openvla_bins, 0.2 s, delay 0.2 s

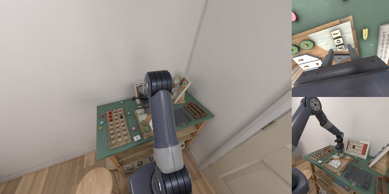R -13 114 853, 1 76 65, -35 -61 71, 46. Base. Camera 702, 0 -76 -65

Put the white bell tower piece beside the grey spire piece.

120 151 100 128 126 126 108 128 128 128
